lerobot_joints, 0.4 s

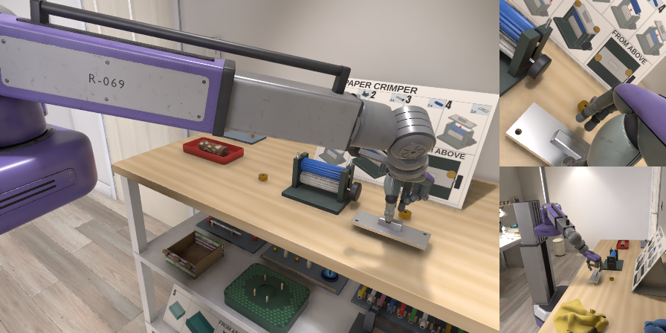R joints 58 79 164 33 -58 -63, 498 -534 66, 0 0 -100, 99 -13 0, 45, tips 15 18 122, 24 79 123, 6 76 123, -9 31 79, -18 32 70. Torso joints 713. Base. Camera -155 -558 421, 79 45 -41, 50 -87 1
{"j1.pos": 57.8, "j2.pos": 78.8, "j3.pos": 163.7, "j4.pos": 32.9, "j5.pos": -57.8, "j6.pos": -62.7, "grip.pos": 48, "thumb_x.pos": 14.9, "thumb_y.pos": 17.9, "thumb_z.pos": 121.9, "index_x.pos": 23.7, "index_y.pos": 79.3, "index_z.pos": 123.3, "middle_x.pos": 5.8, "middle_y.pos": 75.9, "middle_z.pos": 122.7, "ring_x.pos": -9.1, "ring_y.pos": 31.4, "ring_z.pos": 78.6, "little_x.pos": -17.8, "little_y.pos": 32.2, "little_z.pos": 69.9, "t1.pos": 712.5, "forward.pos": 0.0, "left.pos": 0.0, "turn_left.pos": 0.0}

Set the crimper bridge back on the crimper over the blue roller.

{"j1.pos": 57.7, "j2.pos": 76.6, "j3.pos": 168.7, "j4.pos": 33.6, "j5.pos": -55.9, "j6.pos": -64.1, "grip.pos": 32, "thumb_x.pos": 14.8, "thumb_y.pos": 24.5, "thumb_z.pos": 121.9, "index_x.pos": 23.9, "index_y.pos": 69.6, "index_z.pos": 123.4, "middle_x.pos": 5.8, "middle_y.pos": 69.6, "middle_z.pos": 122.7, "ring_x.pos": -9.1, "ring_y.pos": 31.1, "ring_z.pos": 77.6, "little_x.pos": -17.4, "little_y.pos": 32.0, "little_z.pos": 70.3, "t1.pos": 712.6, "forward.pos": -0.1, "left.pos": 0.1, "turn_left.pos": 0.0}
